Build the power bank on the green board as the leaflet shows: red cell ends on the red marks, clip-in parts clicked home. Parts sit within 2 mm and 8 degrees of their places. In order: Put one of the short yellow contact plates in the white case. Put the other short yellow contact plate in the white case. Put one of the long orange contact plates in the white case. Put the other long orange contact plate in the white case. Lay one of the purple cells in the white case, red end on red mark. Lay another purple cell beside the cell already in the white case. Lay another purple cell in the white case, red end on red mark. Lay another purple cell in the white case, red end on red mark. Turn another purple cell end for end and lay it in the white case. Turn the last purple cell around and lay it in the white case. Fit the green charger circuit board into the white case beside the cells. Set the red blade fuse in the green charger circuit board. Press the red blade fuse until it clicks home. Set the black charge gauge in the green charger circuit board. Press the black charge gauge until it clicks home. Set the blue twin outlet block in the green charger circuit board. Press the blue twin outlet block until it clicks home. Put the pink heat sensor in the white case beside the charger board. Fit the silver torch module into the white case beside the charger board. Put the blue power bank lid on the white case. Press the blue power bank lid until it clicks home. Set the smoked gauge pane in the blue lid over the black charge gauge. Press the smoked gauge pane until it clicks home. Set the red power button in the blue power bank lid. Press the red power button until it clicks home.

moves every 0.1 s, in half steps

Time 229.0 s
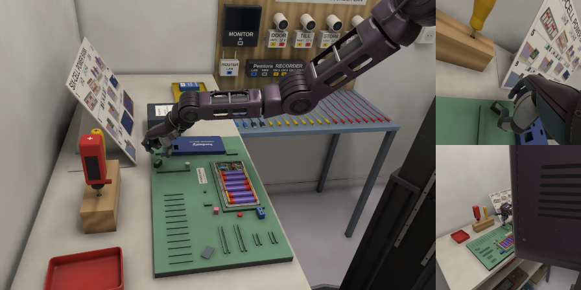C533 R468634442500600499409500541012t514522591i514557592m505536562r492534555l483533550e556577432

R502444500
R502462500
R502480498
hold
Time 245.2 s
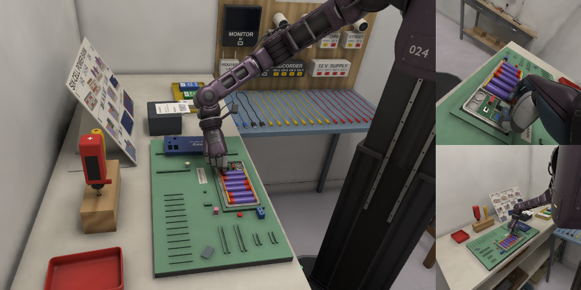C533 R515639436520598504513502401007t515524591i515551592m506536560r491534553l482533548e551567487

R500492502t500505500i501495500
Ri501495500
Ri500495500
Rt500502499i500495499
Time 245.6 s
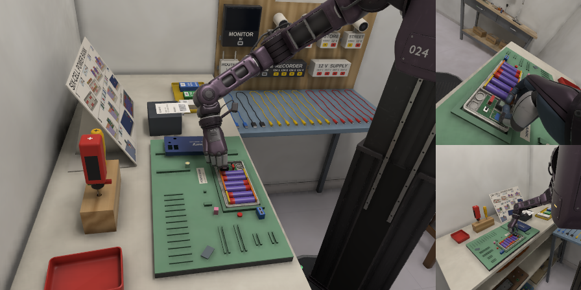C533 R515638437520598504513502401000t515529591i516545592m506536562r491533555l482532550e551566488

R502500498t500504499
Rt500504500
R502502498t500504500i500499500
Rt500504500i500499500
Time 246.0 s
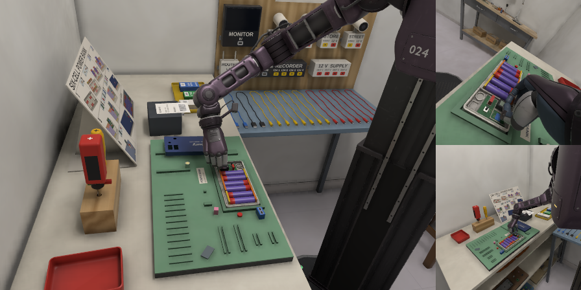C533 R515638437520598504513502401000t515533591i516543592m506536562r491533555l482532550e551567488

R502506498t500504500
R502512498t500503498i501497498
R502518498t501505496i502494496m500500497r500500497l501500498
R502526500t501506496i502492495
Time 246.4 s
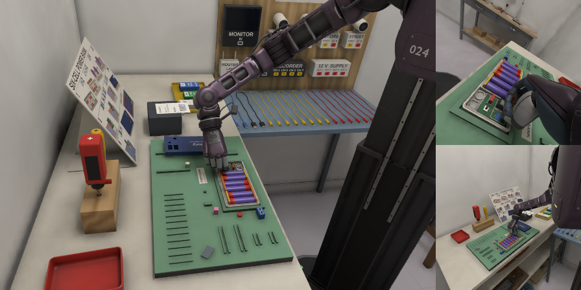C533 R514640436520598504512501401000t515534589i518542590m506536561r491533554l482532549e551568486

R502532502t502515491i502485490
R504532502t504523484i503480483m500500497r500500498l501500498
R500530504t505524484i505479482r500500498
R500518504m500500497r500500498l501501498
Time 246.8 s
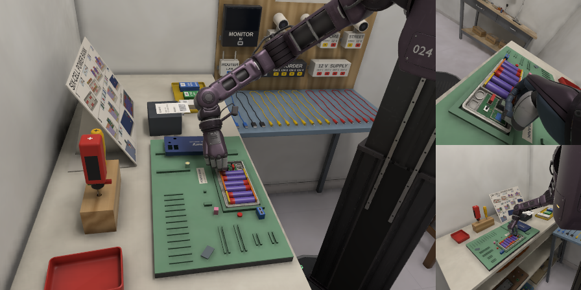C533 R515640436519598503513501401000t514534588i517542589m506537557r491533552l483532547e551568485

R502502504l500500499
R502490502t504516490i503485489m499500500
R502482500t502500499i500500498m500500504r500500502l500500501
R502480500t501489501i498512500m500500503l500499502
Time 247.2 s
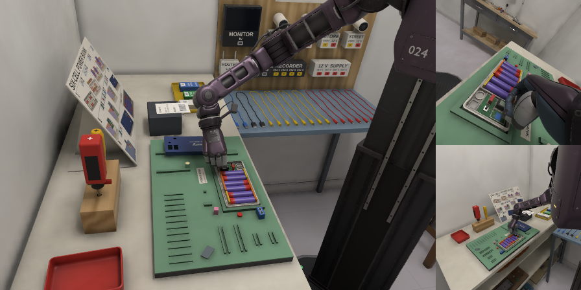C533 R514638437520598504513502401000t514535589i516543590m505536558r492533552l482533547e551567487

Rt501487502i498513501r500501504l500500501
Rt500489502m500500502l500500501
R502500498r500500502l501500501
Rm500500503r500500501
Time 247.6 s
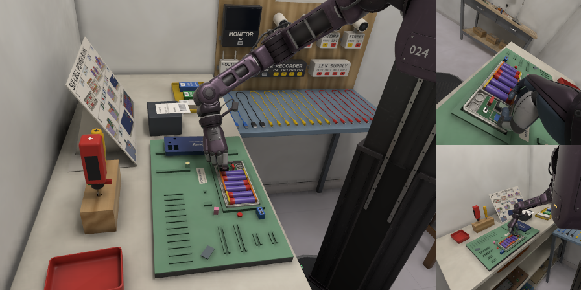C533 R515637437520598504513502401010t514523590i514555591m506536560r492534555l482532548e551566488

Rl500500501
hold
hold
R505492491500494502500t500499500i500501500l500501501
R510486483500484502500
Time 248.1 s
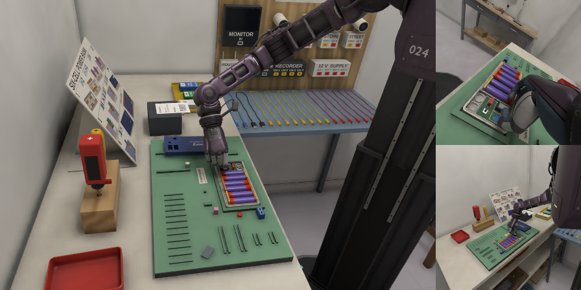C533 R515637436520598505515502401011t514522590i514556592m506536562r492534555l482533550e551566488

R517484468498466504500i500501500
R526486453497450506500e467494475
R534488438497432508500e450484465
R540490430495420509500e437478452
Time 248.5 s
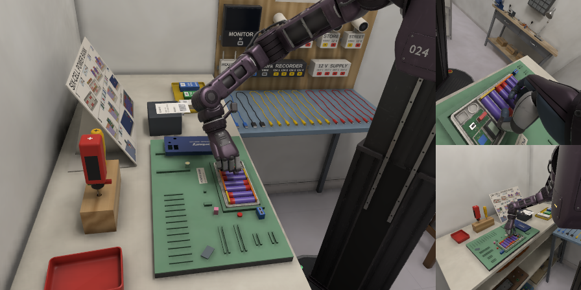C533 R520634427513599509549502413012t514522590i514557592m506536562r492534555l482533550e546565484

R543494426493414507500e436484438
R545498423492414505500e441488425
R545500425492414505500e448492417
R545502425490414505500e455492410
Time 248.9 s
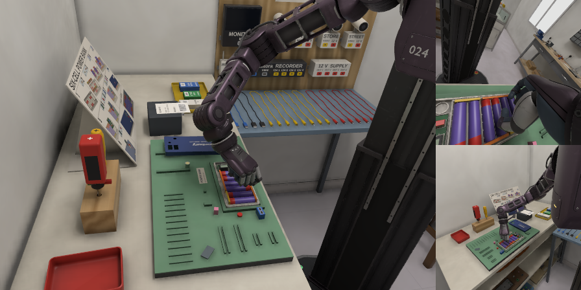C533 R527634415504599509585501447012t514522590i514557592m506536562r492534555l482533550e534562471

R545504425488412503500e460492401
R543508428490416501500e466490395
R538510436492424499500e476492400
R533512447494436499500e483492409
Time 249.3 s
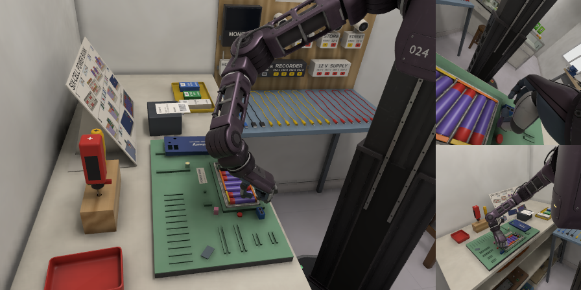C533 R535636399500600502600500506012t514522590i514557592m506536562r492534555l482533550e528560451

R523514464494454499500e494496434
R516516476496470500500e500500456
hold
hold
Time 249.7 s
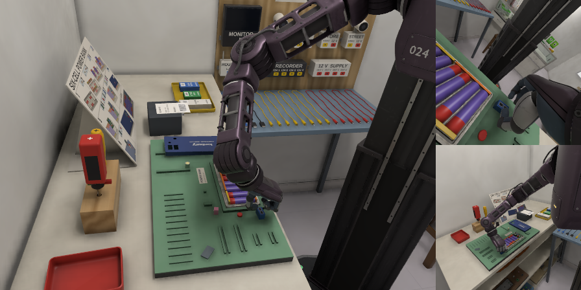C533 R537638395500600500597500524012t514522590i514557592m506536562r492534555l482533550e527560441

R502500500500500500500
hold
hold
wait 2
R504506498
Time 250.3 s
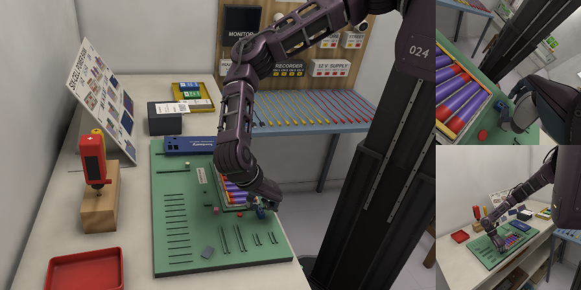C533 R537638395500600500597500524012t514522590i514557592m506536562r492534555l482533550e527560441

R506512497e501500490
R506514497e499498486
R502510498t500505500i500495500e497496488
R502508500e497496492
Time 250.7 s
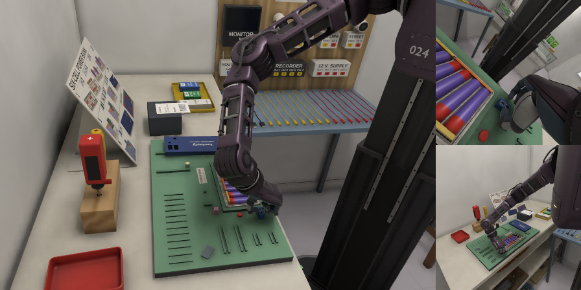C533 R538641395500600500597500524009t514524591i515554592m506536562r492534555l482533550e527560439

R502506500i500495500e497496494
Ri501495500
Rt500497500i501495500
Rt500496500i501495500
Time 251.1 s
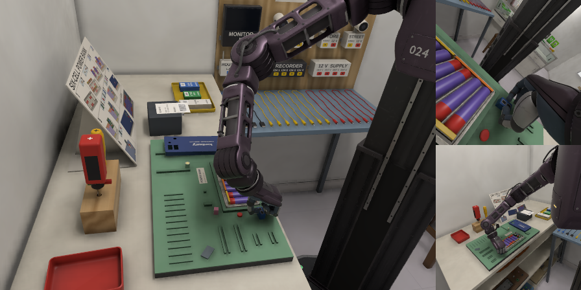C533 R538641395500600500597500524005t514525590i516549592m506536562r492534555l482533550e527560438

Rt500499500i500499499
Rt500504499i500498498m500500498r500500498l501500499
Ri500498498m500500497l501500498
Ri501496498r500500497
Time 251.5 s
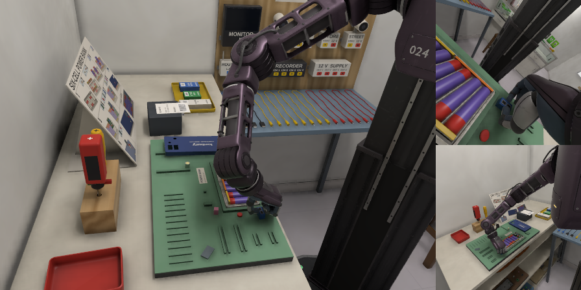C533 R538641395500600500597500524004t514526590i515548591m506536560r492534554l482533549e527560438

R502498500t501504499m500500497l500500498
R502492500m500500497r500500498l500500498
R502482500r500500498e490484503
R502470500m500500497r500500498l501500498e482472504
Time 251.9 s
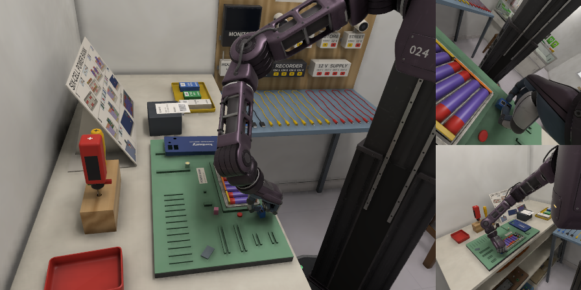C533 R538639395500600500597500524004t515525591i516548591m506536557r492534551l482533546e526559439

R502462500
R499464508500508500500
R492470519500520500500t500504498m500501499r500501498l500501499
R482478538500540500500
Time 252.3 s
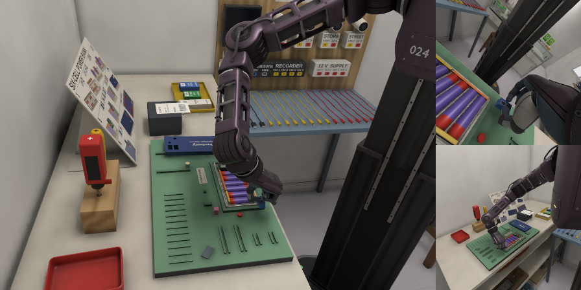C533 R537634396500600500598500519004t515525591i516548591m506537555r492534550l483533545e523554443

R471486557500558500500
R461490578500578498500
R454492591500592500500
R451494601500602500500e518450631
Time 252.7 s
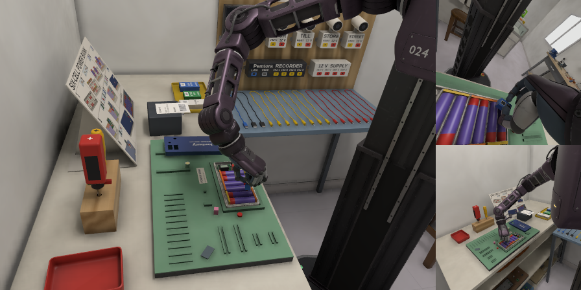C533 R530631409500600500596500472005t515525591i516548591m506537554r492535549l482534545e523549463

R451496601500604500500e523446616
R451500599500600500500
R451504595500600500500
R456508587500588502500
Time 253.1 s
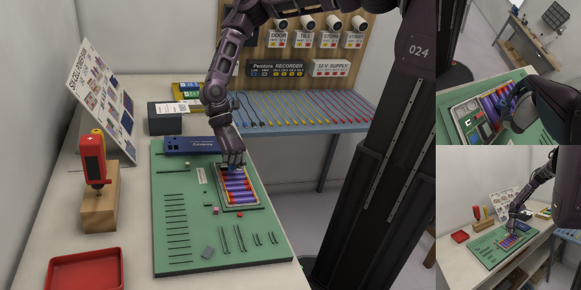C533 R521631429501600500557500418004t515526591i516548591m506537554r492535549l482534545e528539483

R461512574500576502500
R473516551500552502500
R485518532500534500500
R495520513500516500500
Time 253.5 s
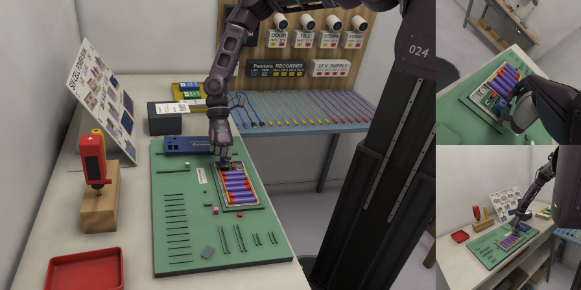C533 R514635441500600500519500402004t515526591i516548591m506537554r492535549l482534545e532536490

R498518502
hold
hold
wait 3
R502500498
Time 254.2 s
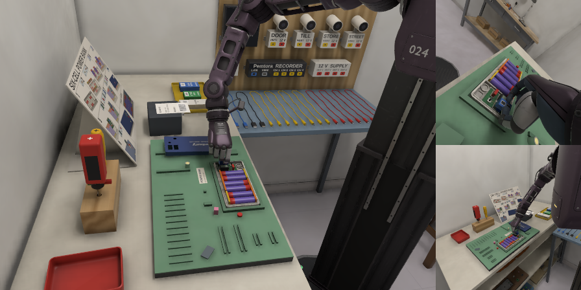C533 R514637441500600500518500402004t515526591i516548591m506537554r492535549l482534545e532538490

Ri500497499r500501499l500501499
hold
hold
R500502498508506495500
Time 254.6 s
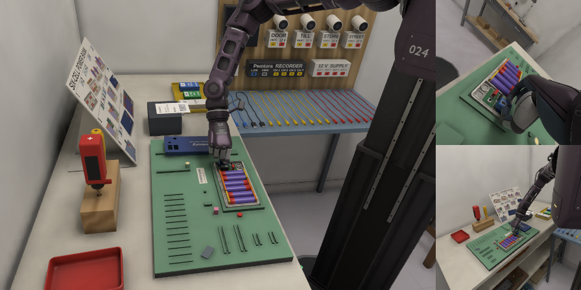C533 R514637441500600500518500402004t514526591i515548592m506537554r492535548l482535544e532538489

R496506496511510493500
R496510496509508493500
R500512496
R502512498502500500500
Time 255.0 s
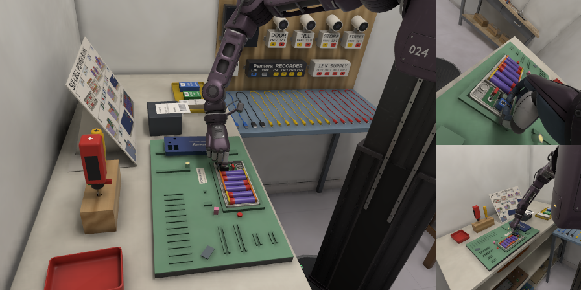C533 R514639441504600505514504401004t514526591i515548592m506537554r492535548l482535544e531539488

R502508500
Rt500505497i501495498
hold
R502502498
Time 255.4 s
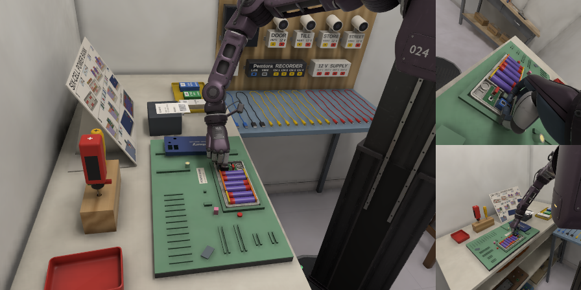C533 R514639441504600505514505401004t514526590i516548592m506537554r492535548l482535544e531540487

hold
hold
hold
hold
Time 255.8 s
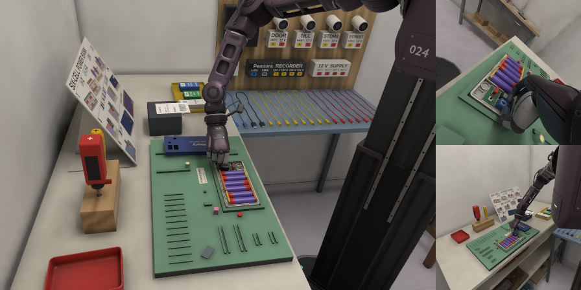C533 R514639441504600505514505401004t514526590i516548592m506537554r492535548l482535544e531540487

hold
hold
R502504498t500503499i500498499
Rt500500501i500499500
Rt500498500i500502500
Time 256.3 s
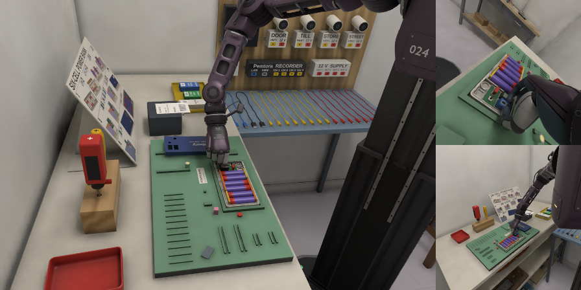C533 R513639441504600506514505401004t514526590i516548592m506537554r492535548l482535544e531540487

Rt500496500i500504500
R502502498
R502498498t500498500
R502492498t500501500i499504502
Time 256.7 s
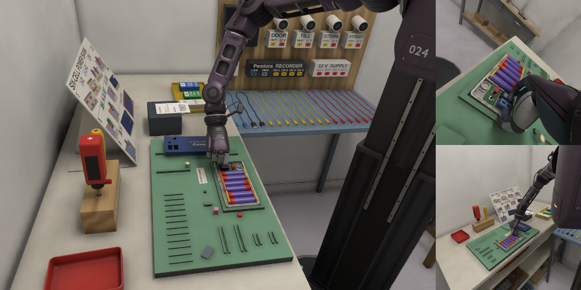C533 R514640441504600505514505401009t514522590i516550591m506537554r492535548l482535544e531540487

R502488498t500505500i499497501m500499508r500498508l500498507
R502488500i500495500
R502492502t500505500
R502496502i501495500
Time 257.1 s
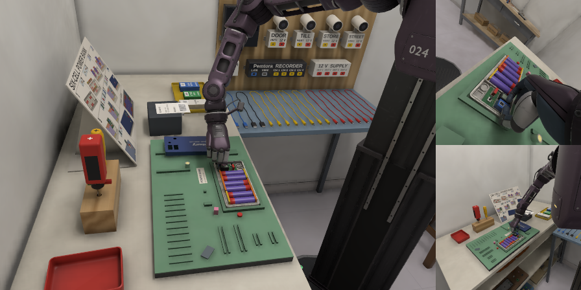C533 R514638441504600506514505401003t514527590i515548592m506536562r492533555l482533550e531538488

Rt500503500i500495500
Rt500503500i500495500
Rt500504500
R502500498t500504500
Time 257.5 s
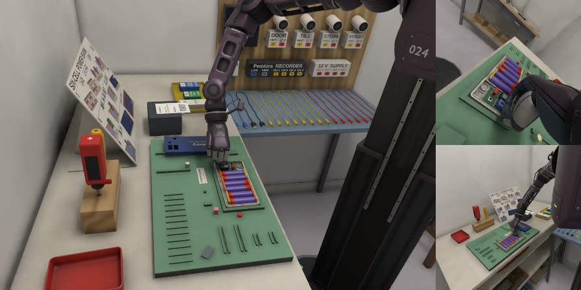C533 R514638441504600506514505401000t514530590i516543592m506536562r492533556l482533551e531538488

Rt500504500
R502502498t500504500i500500499
R502504498t500505500
R502512498t501502498i501497497m500500499r500500499l500500499
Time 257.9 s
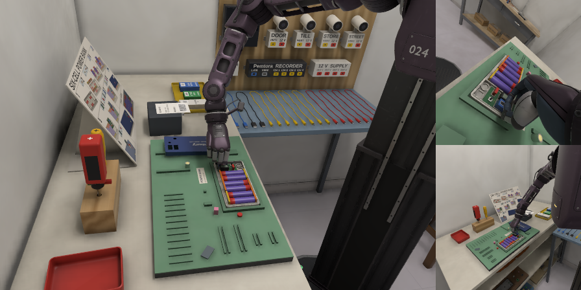C533 R514638441504600506514505401000t514534591i516544592m506536562r492533556l482533551e531538488

R502518500i501496498m500500498r500500498l500500498
R502526500m500500497r500500497l501500498
R502532500t502511494i502489494l501500498e509534493
R502532502t504520488i504482487m500500497r500500498l501500498e510534495
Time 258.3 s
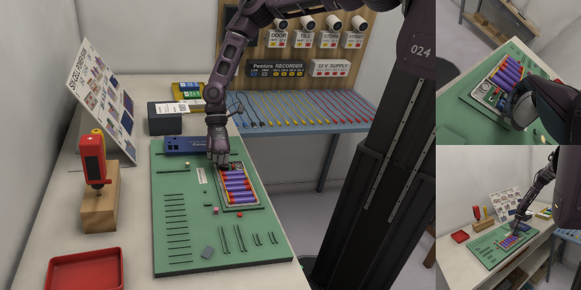C533 R514640440503600505514505401000t515533588i517542589m506537560r492533553l482533549e532541487

Rt505525483i505479483r500500498l500500498e510524499
R500516504t505525484m500500497r500500498l500500498
R500502504i505480484
R500490502t503517490i503486490m499500500
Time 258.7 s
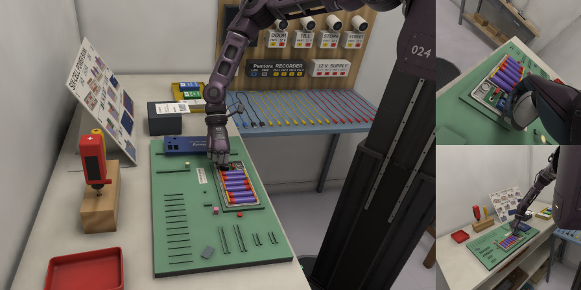C533 R514640441504600505514505401000t514534589i517542590m506537557r492533551l482533546e532541488

R500480500t501502498i500501498m500500502r500500503l500500501
R502480498t500490502i498513501m500500502
Rt500488503i498514502m500499504
Rt500490502i498511502r499501503l500500501
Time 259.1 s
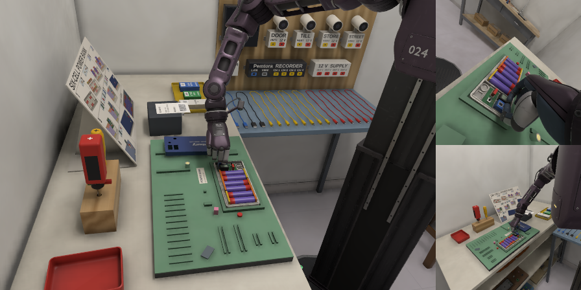C533 R514637441504600506514505401003t514528591i515551591m506536559r492533554l482533547e532538489

Rm500500504r500500501l500500501
Rm500501502r500500501l500500501
Rl500500501
Rl500500501
Rl500500501
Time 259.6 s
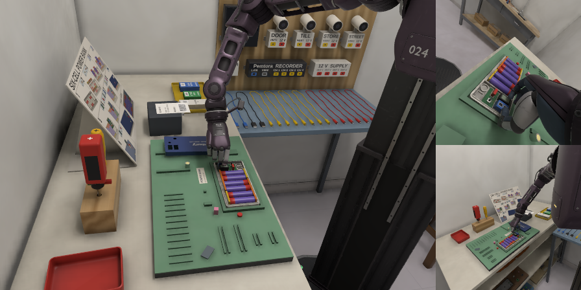C533 R514637441504600506514505401010t515523591i514556592m505536562r492533555l482533548e532538489

Rl500500501
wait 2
Re507504505
Re511514507
Re517518512
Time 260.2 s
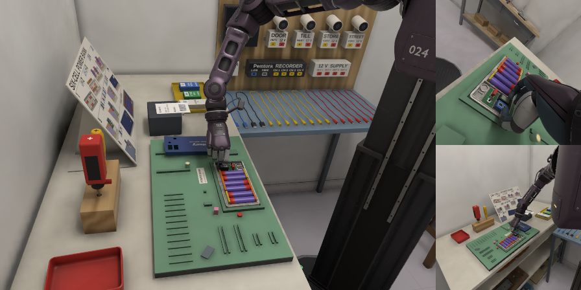C533 R514637441504600506514505401010t514523591i514556592m505536562r492533555l482533549e533539490

Re519522512
Re521522514
Re521524512
Re525528514
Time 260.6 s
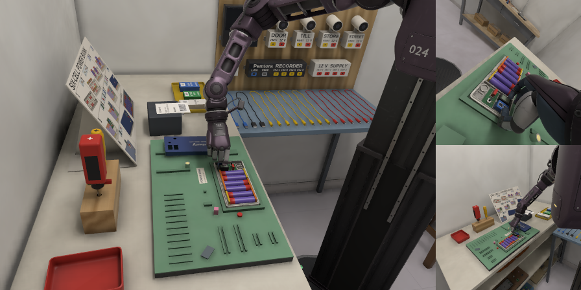C533 R514637441504600506514505401010t514523591i514556592m505536562r492533555l482533549e537543493

Re527530513
Re531536511
R502498496e537540511
R502500496500500500500e541546508
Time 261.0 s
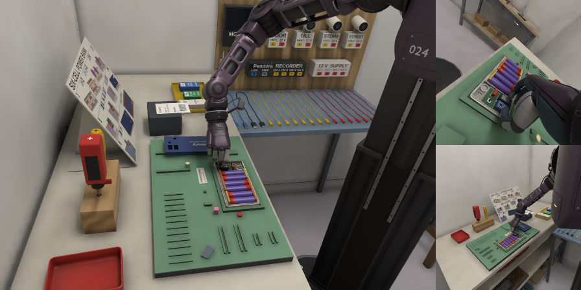C533 R514637441504600506514505401010t514523591i514556592m505536562r492533555l482533549e543549495

Re545552504
R500500498e548556499
Re546554494
hold
